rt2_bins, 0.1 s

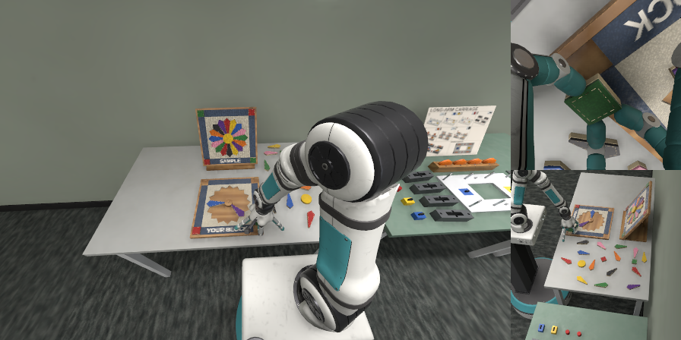R 357 146 46, 9 6 -99, 99 -5 9, 36, tips 0 -27 133, 104 -33 137, 14 21 133, -15 21 133, -104 -34 137. Base. Camera 18 184 797, 66 -4 -75, -5 -100 0

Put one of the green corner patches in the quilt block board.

0 125 131 126 128 127 131 203 128 128 128 128 128 128 128 128 128 128 128 128 128 128 128 128 128 128
